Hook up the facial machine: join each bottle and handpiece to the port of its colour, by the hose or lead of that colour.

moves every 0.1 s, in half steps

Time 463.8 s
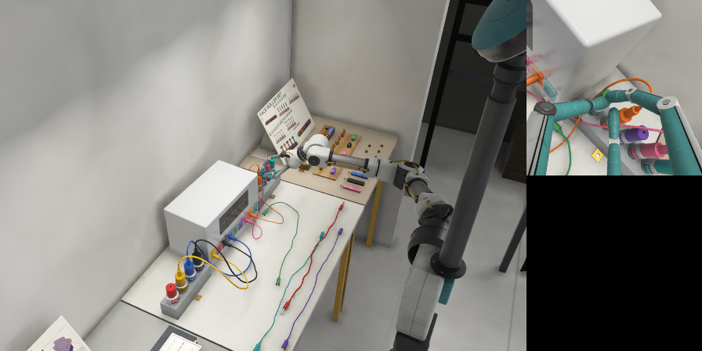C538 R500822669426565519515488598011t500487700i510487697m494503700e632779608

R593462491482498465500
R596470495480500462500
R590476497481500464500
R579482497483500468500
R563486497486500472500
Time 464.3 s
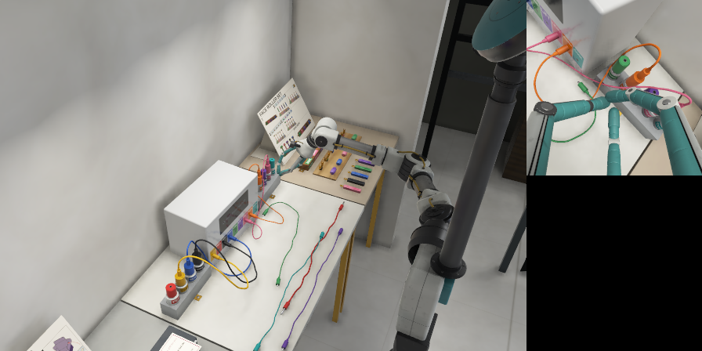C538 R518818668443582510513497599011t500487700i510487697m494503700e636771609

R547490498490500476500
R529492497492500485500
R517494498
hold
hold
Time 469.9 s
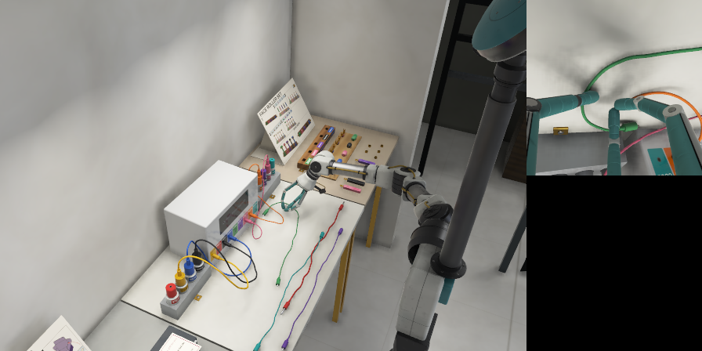C538 R523864661447585494444459428016t500470699i506503700m494503700e630784606

R531496535t500497500
R531496535t500496500
R531496535t500495501
R534496530
R538496523t500498502
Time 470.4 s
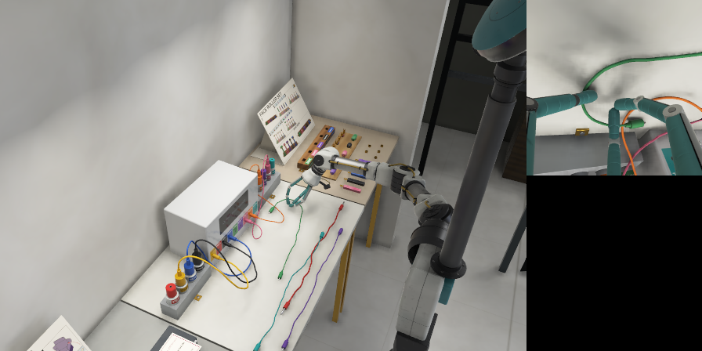C538 R529863669447585494444459428018t500468699i506503700m494503700e629782606

R542498507
R543498491t500500502
R543498480
R542498473t500498500
R541498470t500497499
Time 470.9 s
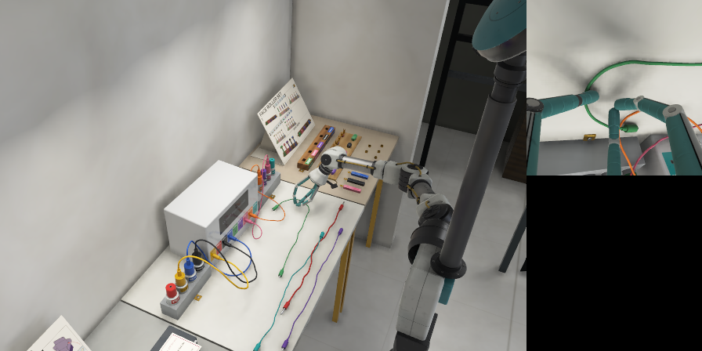C538 R537863668447585494443460428017t500470701i506503700m494503700e638781607

R541498470t500496498
R541498470t500496497
R541498470
R541496470t500499500
R540496472t500502502
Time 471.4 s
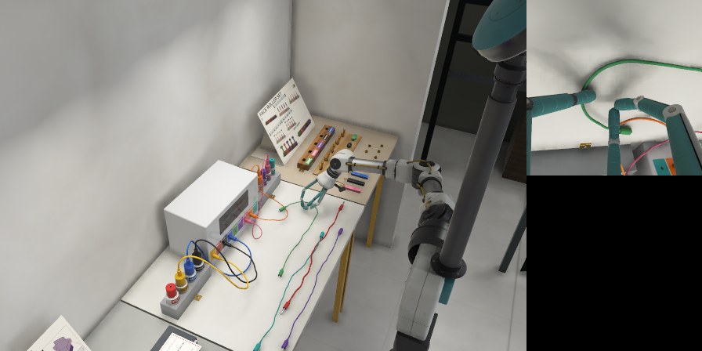C538 R545864663447585494443460428019t500466697i506503700m494503700e649776606

R540496472t500504504
R537496474t500506504
R527496480t500504504
Rt500499502
R507498492t500494499
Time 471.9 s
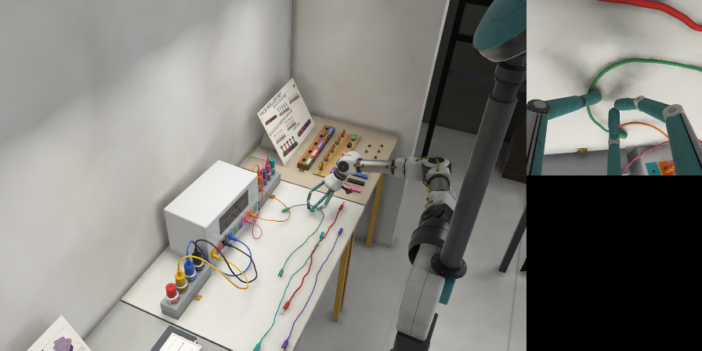C538 R551863659447585494443460428014t500474703i506503700m494503700e656772606

Rt500492496
Rt500492496
Rt500493495
Rt500495497
Rt500499500
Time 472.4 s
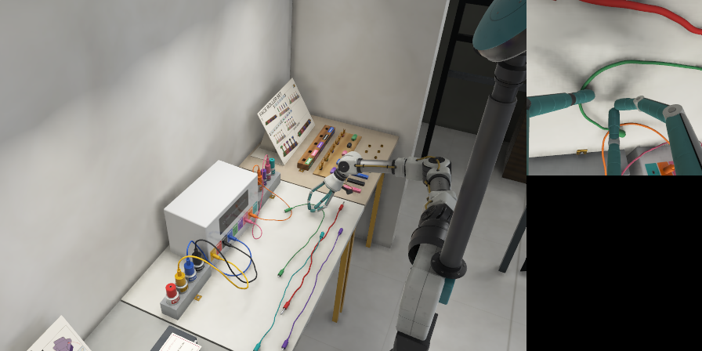C538 R551864659447585494443460428021t500464696i506503700m494503700e656772606

Rt500504503
Rt500507505
R500488496t500508505
R500478496t500508504
R499460497t500504502
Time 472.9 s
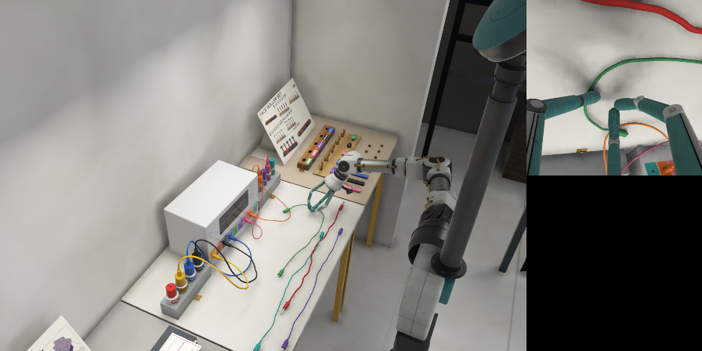C538 R551863659447585494443460428014t500473703i506503700m494503700e656771606

R501442498t500497498
R500428496t500494497
R500422496
R500436496t500498499
R499458497
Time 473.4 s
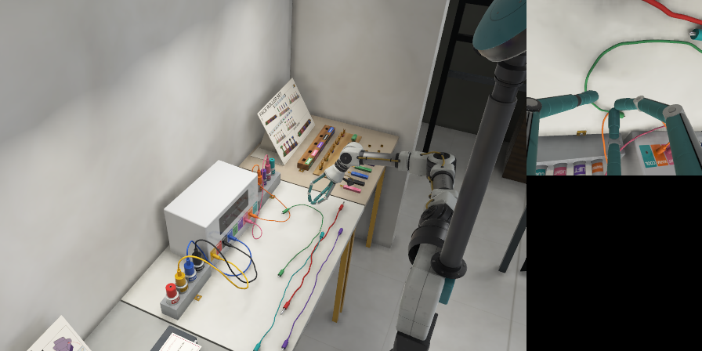C538 R551851659447585494443460428017t500469700i506503700m494503700e659766606

hold
hold
hold
hold
hold
R502494471504488502500
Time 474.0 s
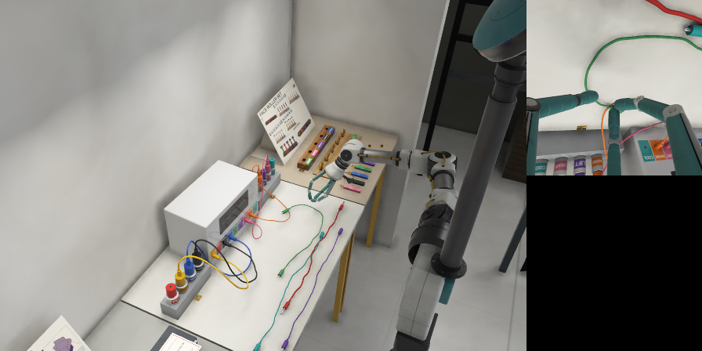C538 R551848659447585494444460428017t500469700i506503700m494503700e659766606

R500492445505474503500
R501488414508458507500
R502486392510446507500
R498486376511438508500
R494486363513432509500
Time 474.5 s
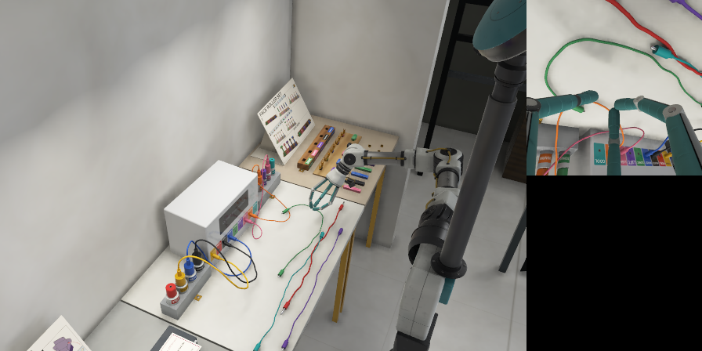C538 R551847641448583482470463412017t500469700i506503700m494503700e664761605

R483486359513428509500
R471488360515426510500
R455492364513426509500e471530507
R440496367513426509500e450546512
R426500372513426509500
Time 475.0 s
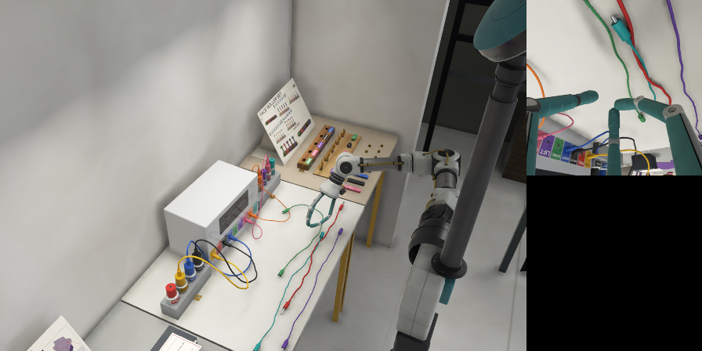C538 R544845613455583466519472406017t500469700i506503700m494503700e662763605

R419500377515426510500
R413502378515428510500
R413504378513430509500
R417514380513432509500
R423524386513432509500
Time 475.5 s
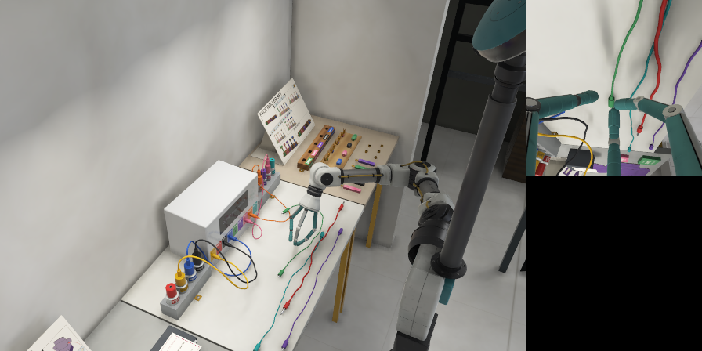C538 R528847589470584455563482424017t500469700i506503700m494503700e643778607

R439536403513436509500
R454544421511442508500
R468548442511454506500
R480544457509464505500
R490532472505476503500
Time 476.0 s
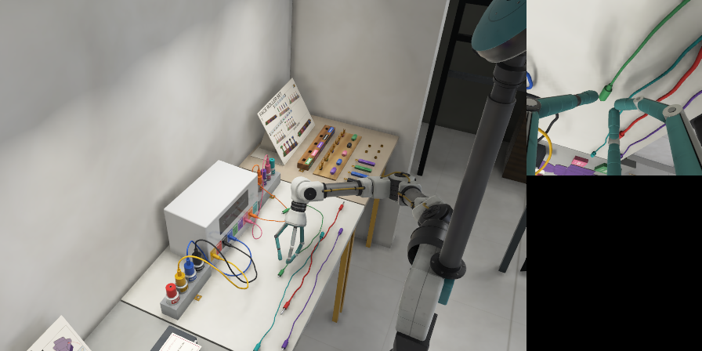C538 R521856575482586452586490450017t500469700i506503700m494503700e626788604

hold
hold
hold
hold
R497510489500502500500
R492522482500504500500e497506496
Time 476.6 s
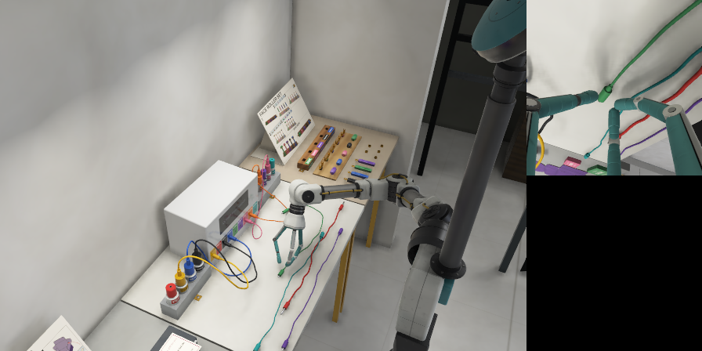C538 R520858574483586452588491453017t500469700i506503700m494503700e624790604

R489536474500506500500
R488540475502508501500
R493538480
R496532486
R498520492
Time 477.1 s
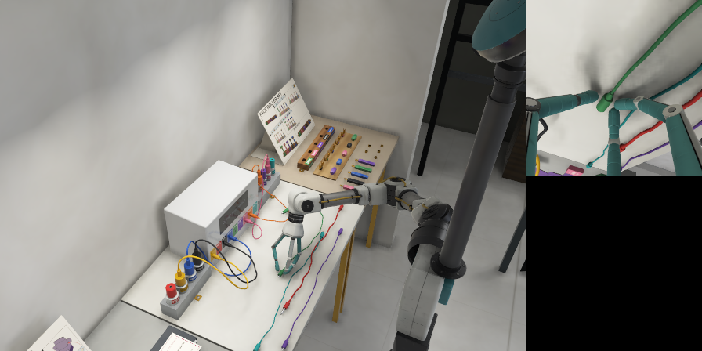C538 R518866570481586453586491450017t500469700i506503700m494503700e624793602

R500510496500500500500
Rt500497500
Rt500495501
Rt500494501
Rt500493502
Rt500501501i498499500m503499500
Rt500504501i497498500m504498500
